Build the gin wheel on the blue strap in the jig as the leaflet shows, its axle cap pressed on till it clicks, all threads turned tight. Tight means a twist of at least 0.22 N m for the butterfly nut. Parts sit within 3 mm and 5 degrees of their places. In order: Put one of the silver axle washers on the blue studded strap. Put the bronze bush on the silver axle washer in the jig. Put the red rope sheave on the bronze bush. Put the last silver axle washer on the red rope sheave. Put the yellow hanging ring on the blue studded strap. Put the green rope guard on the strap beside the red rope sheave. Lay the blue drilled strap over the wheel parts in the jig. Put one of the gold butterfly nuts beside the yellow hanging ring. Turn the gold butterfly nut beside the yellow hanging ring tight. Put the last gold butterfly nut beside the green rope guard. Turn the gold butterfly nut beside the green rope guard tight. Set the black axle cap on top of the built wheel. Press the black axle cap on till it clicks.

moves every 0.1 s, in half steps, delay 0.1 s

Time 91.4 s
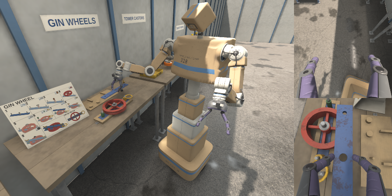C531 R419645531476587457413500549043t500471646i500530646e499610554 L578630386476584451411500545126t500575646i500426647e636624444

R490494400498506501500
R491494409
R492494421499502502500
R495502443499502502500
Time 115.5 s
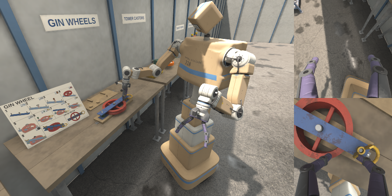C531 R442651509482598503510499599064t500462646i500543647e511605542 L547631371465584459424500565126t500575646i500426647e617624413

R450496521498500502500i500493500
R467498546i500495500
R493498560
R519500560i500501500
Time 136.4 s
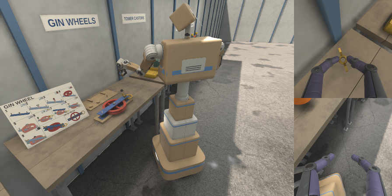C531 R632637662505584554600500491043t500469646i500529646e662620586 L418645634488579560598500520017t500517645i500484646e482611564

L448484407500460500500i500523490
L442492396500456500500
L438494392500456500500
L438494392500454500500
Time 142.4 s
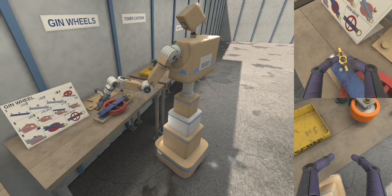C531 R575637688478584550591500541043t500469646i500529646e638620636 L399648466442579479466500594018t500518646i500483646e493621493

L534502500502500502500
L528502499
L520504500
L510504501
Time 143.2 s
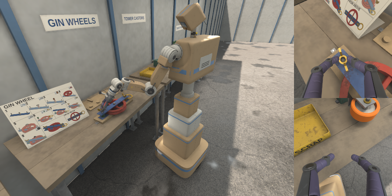C531 R575637688478584550591500541043t500469646i500529646e637620636 L405651466442579480466499594018t500518646i500483646e499625494

hold
hold
hold
L502498498500516500500
L502498496500532500500
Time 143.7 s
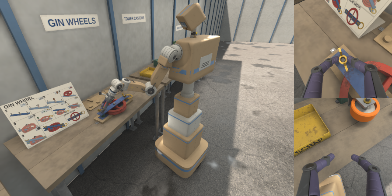C531 R575637688478584550591500541043t500469646i500529646e637620636 L405652466442579480466499594018t500517646i500483646e500625495

L504498496500538500500
L504498496500536498500t500494498i500508498
L502494498500522486500t500498499i500503499
L502490500497506473500t500501500i500499500
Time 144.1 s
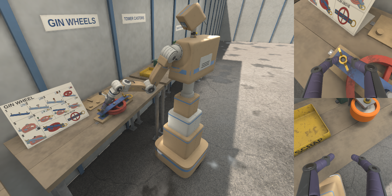C531 R575637688478584550591500541043t500469646i500529646e637620636 L405652466439579494489499599018t500518646i500483646e497623502

L502486500496498465500t500504500i500497500
L502484500496496465500t500501500i500500499
L506482497496494463500t500502500i500499500
L513482493496494463500t500506500i500494500
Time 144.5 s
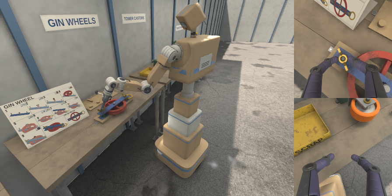C531 R575637687478584550591500541043t500469646i500529646e637620636 L405651466457590493491504600023t500520646i500481646e491619489

L522482486496494463500t500512500i500488500
L527484477496496467500t500505500i500494500
L527488459498498480500t500509500i500490500
L521492442
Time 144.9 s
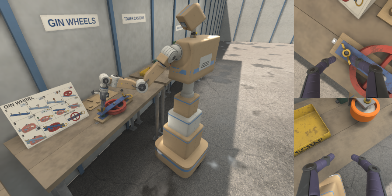C531 R575637688478584550591500541043t500469646i500529646e638620636 L409649463481598488489510599040t500529646i500473646e483611481

L499496437500502498500t500507500i500491501
L472496446t500504500
L449496474i500497500
L443496503498502502500t500499500
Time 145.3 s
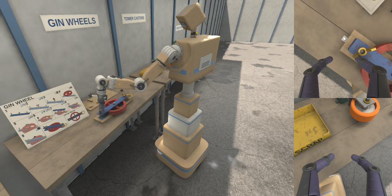C531 R575637687478584550591500541043t500469646i500529646e638620636 L409649452486598489490510599059t500540646i500464647e480606477

L456496533
L476496552t500499500
L507498557
L534498550500502502500
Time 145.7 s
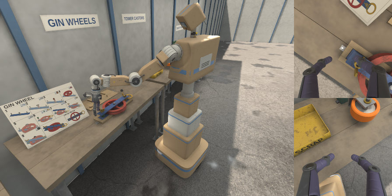C531 R575637687478584550591500541043t500469646i500529646e637620636 L399649457485598488491511599057t500537646i500463646e473598480

L555498525t500502500
L563498497
L552498470502502498500t500502500
L532498449
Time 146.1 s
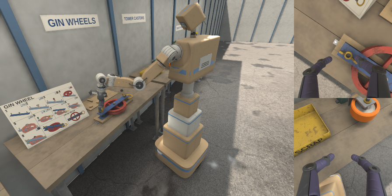C531 R575637688478584549591500541043t500469646i500529646e638620636 L408649462484598488492511599058t500538646i500463646e481609481

L501498444500502498500t500499500
L474498451t500497500
L451496472t500496500
L444496497
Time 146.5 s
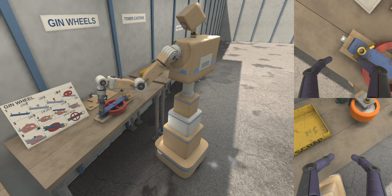C531 R575637688478584550591500541043t500469646i500529646e638620636 L409649453485598489493510599061t500541646i500463646e480607477

L455494527498502502500t500497499
L472494549t500499500
L501496559
L528498554
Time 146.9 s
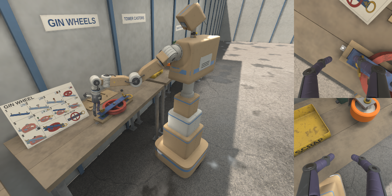C531 R575637687478584550591500541043t500469646i500529646e637620636 L399649456485598488494511599054t500534645i500463646e473598480

L553500530500502500500t500504500
L562498503t500504500
L556498472t500504500
L536498452500502498500
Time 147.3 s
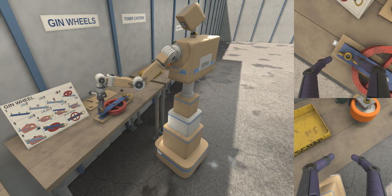C531 R575637688478584549591500541043t500469646i500529646e638620636 L407649463485598488495511599057t500537646i500463646e480608481

L507498444
L478496449t500498500
L455496469t500497500
L444496493498502502500t500496500
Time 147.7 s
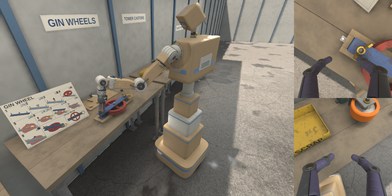C531 R575637688478584550591500541043t500469646i500529646e638620636 L409649453486598489496511599061t500541646i500463646e480607477

L451496522t500496500
L469496545500502502500t500498500
L497496556t500500501
L524496555t500502501
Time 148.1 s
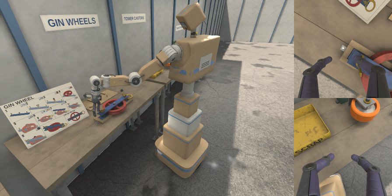C531 R575637687478584550591500541043t500469646i500529646e637620636 L399649455485598488497511599055t500535646i500463646e473597480

L548498534
L561500509500502500500t500504500
L557498479
L541498457500502498500t500502500
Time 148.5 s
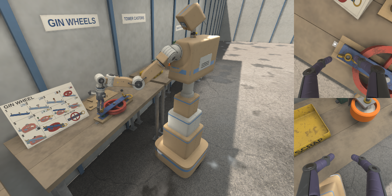C531 R575637688478584549591500541043t500469646i500529646e638620636 L406649463484598488498512599056t500536646i500463646e480607481

L513498445
L484498446
L458496463498502500500
L445496487t500497499
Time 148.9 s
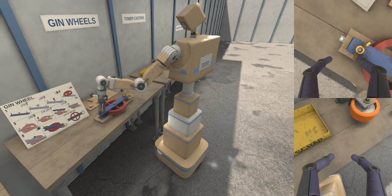C531 R575637688478584550591500541043t500469646i500529646e638620636 L409650453485598489499511599061t500541647i500463646e481607478

L448496518t500496499
L463496542
L491496555500502502500
L519496557
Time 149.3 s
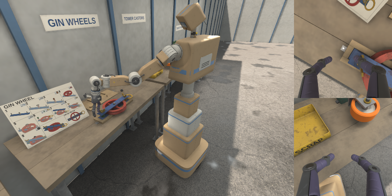C531 R575637687478584550591500541043t500469646i500529646e637620636 L399650455485598488500512599055t500535645i500463646e472597480

L546498540500502500500t500503501
L561498515
L558498485t500503501
L547498461500502498500t500502500
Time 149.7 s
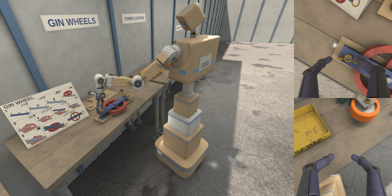C531 R575637688478584549591500541043t500469646i500529646e638620636 L405650463484598488501512599057t500537646i500463646e479606482

L519498446
L488498444500502500500
L462498461500502500500t500497500
L448498484
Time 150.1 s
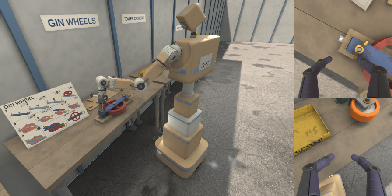C531 R575637688478584550591500541043t500469646i500529646e638620636 L409650454485598489503512599061t500541646i500463646e481607478

L446496512498502500500t500496500
L457494537t500497499e472462517
L485496555
L513496556t500501500
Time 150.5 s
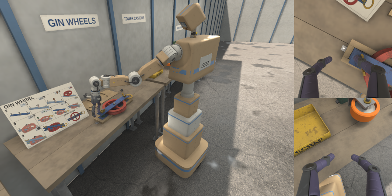C531 R575637687478584550591500541043t500469646i500529646e637620636 L399650455486598488504512599055t500535646i500463646e472596480

L535498540t500503501
L546498524t500504501
L535498508
Lt500503500
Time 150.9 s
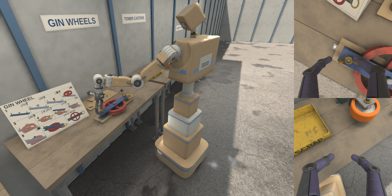C531 R575637688478584549591500541043t500469646i500529646e638620636 L403650463485598488504513599056t500536646i500463646e477605482

L504498498500502500500t500502500
hold
L504496500
Lt500499500
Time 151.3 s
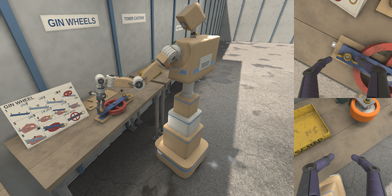C531 R575637688478584550591500541043t500469646i500529646e638620636 L405650463485598488505512599059t500539646i500463646e479606482

hold
L502496500500502500500
L502496500498514498500t500495499i500507499
L500496500496528498500t500490499i500515498
L502496502495538495500t500484497i500522495
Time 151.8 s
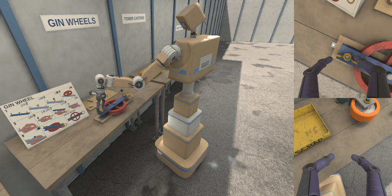C531 R575637688478584550591500541043t500469646i500529646e638620636 L405650464485598488511513599053t500537646i500467646e479606482

L501496506495540495500t500485497i500518496
L503496506495538495500t500484496i500517495
L503496506494538497500t500503502i500493504
L505496505494538497500t500504503i500487505
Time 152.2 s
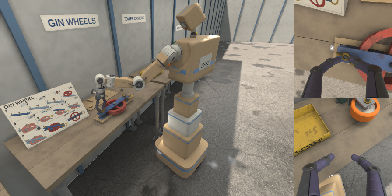C531 R575637688478584550591500541043t500469646i500529646e638620636 L404650465485598488538516591016t500522644i500489641e479606482

L505496505495540495500t500504502i500492504
L505498505495538495500t500498501i500497502
L507498505495540495500t500496500
L508498503493546495500i500499500
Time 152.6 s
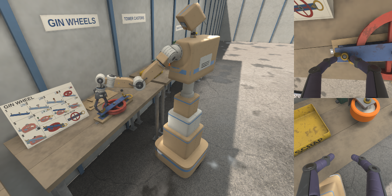C531 R575637688478584550591500541043t500469646i500529646e638620636 L405651466485598488561519577031t500525646i500478647e479607482

L504498500491554493500t500498500
L502496500491558493500
L502496498493558493500
L504496498493556493500
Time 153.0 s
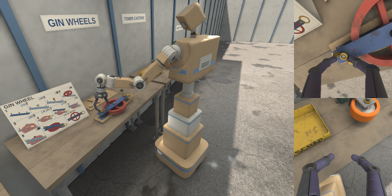C531 R575637688478584550591500541043t500469646i500529646e638620636 L405651466485598488586519547030t500523647i500477647e480607482

L504496500491556495500
L504496500491558495500
L504496498491560493500t500499499
L502496498493560493500i500501500
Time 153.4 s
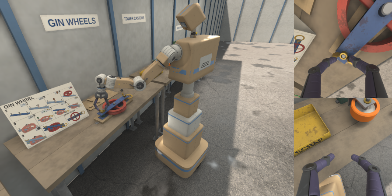C531 R575637688478584550591500541043t500469646i500529646e638620636 L405651466485598488598516508030t500523647i500476647e480608482

L502496500493556493500
L504496500493544495500t500499499
L504496500502494502500i500502500
hold
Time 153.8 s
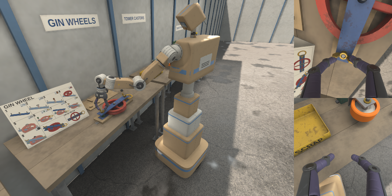C531 R575637687478584550591500541043t500469646i500529646e638620636 L405651466484598488596513476032t500524646i500476646e479607482

L502496500502488500500
Lt500499500
hold
L504496500500496500500t500504500i500496500
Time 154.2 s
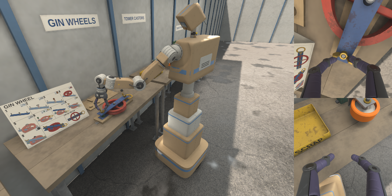C531 R575637688478584550591500541043t500469646i500529646e638620636 L405651466485598489598514486030t500523646i500477647e479607482

L504494500504476502500t500507500i500493500
L504492498507454507500t500508500i500492500
L504494500507460507500t500504500i500495500
L504496500504482502500t500501500i500498500
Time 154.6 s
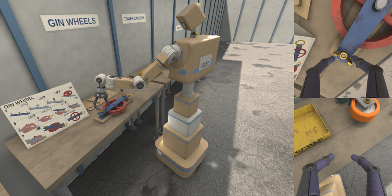C531 R575637688478584550591500541043t500469646i500529646e637620636 L405650466484598489598516506044t500531646i500470647e479607482

L502496500500496500500
Li500501500
hold
L504494500
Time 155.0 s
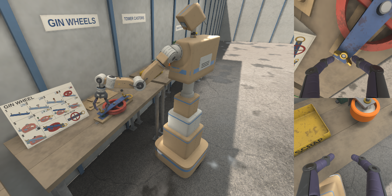C531 R575637688478584550591500541043t500469646i500529646e638620636 L405650466485598489598517510045t500531646i500470647e479607482

L504476498
L504456498502496502500
L504456500505480507500
L504474500509460509500
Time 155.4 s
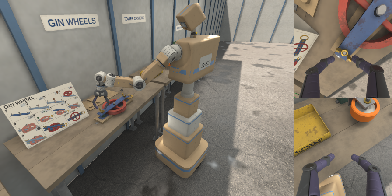C531 R575637688478584550591500541043t500469646i500529646e638620636 L405645466484598489598518513044t500531646i500470647e479607482

L504486500511450511500
L502488500511448513500i500501500
L500488500510448515500t500497500i500506499
L498490498510446517500t500499500i500501500
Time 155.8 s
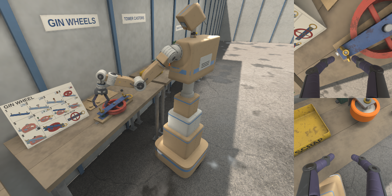C531 R575637688478584550591500541043t500469646i500529646e638620636 L405642466479597490585523547043t500531646i500471647e480608483

L498494498510448519500
L496494498509448523500
L494494497509450523500
L492494499509448523500i500499500
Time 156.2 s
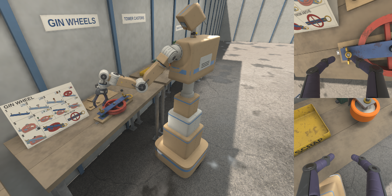C531 R575637688478584550591500541043t500469646i500529646e638620636 L403641466469594487558529576041t500530646i500472647e483611483

L494496501510450521500
L496496502510450521500
L498494504508456519500
L499496508506466515500
